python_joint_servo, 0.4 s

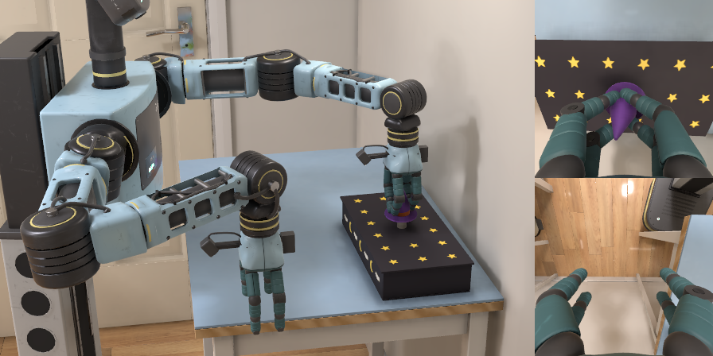R joints 79 90 -72 129 94 -95 -64, 354 -342 123, 0 1 -100, -22 97 0, 95, tips 19 -56 131, 19 55 131, -19 55 131, -19 -55 131. L joints 93 9 -91 50 93 -89 -35, 598 58 109, 2 -4 -100, -23 97 -4, 0, tips 22 2 129, 19 -12 128, -19 1 127, -19 7 129. Torso joints 602. Base. Camera 474 -1552 861, -8 92 -39, 100 8 -3
right.servo_j([1.377, 1.573, -1.256, 2.252, 1.647, -1.659, -1.113])
right.gripper.move(0.095)
right.move_thumb(0.019, -0.056, 0.131)
right.move_index(0.019, 0.055, 0.131)
right.move_middle(-0.019, 0.055, 0.131)
right.move_ring(-0.019, -0.055, 0.131)
left.servo_j([1.618, 0.150, -1.590, 0.876, 1.629, -1.548, -0.616])
left.gripper.move(0.000)
left.move_thumb(0.022, 0.002, 0.129)
left.move_index(0.019, -0.012, 0.128)
left.move_middle(-0.019, 0.001, 0.127)
left.move_ring(-0.019, 0.007, 0.129)
torso.move(0.602)
base.move(0.000, 0.000, 0.000)

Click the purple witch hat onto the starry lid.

right.servo_j([1.377, 1.574, -1.257, 2.250, 1.647, -1.658, -1.115])
right.move_index(0.019, 0.056, 0.131)
right.move_middle(-0.019, 0.056, 0.131)
right.move_ring(-0.019, -0.056, 0.131)
left.servo_j([1.606, 0.251, -1.590, 0.994, 1.667, -1.446, -0.602])
left.move_thumb(0.016, -0.011, 0.122)
left.move_index(0.025, 0.018, 0.107)
left.move_middle(-0.019, 0.026, 0.107)
left.move_ring(-0.019, -0.021, 0.109)
